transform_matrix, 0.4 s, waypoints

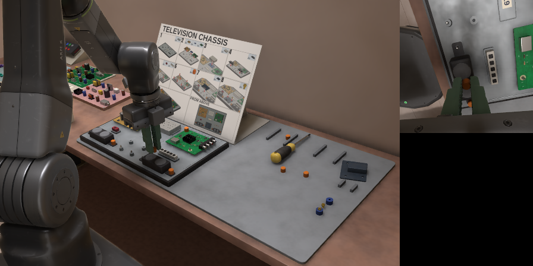R 420 129 780, 0 -1 -100, 99 -14 0, 11. Base. Camera -167 -620 1355, 61 61 -50, 68 -73 -7
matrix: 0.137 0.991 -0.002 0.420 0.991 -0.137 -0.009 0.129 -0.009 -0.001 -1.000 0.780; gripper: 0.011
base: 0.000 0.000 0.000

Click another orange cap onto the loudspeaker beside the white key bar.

matrix: 0.134 0.991 -0.004 0.415 0.991 -0.134 0.003 0.173 0.003 -0.004 -1.000 0.772; gripper: 0.000
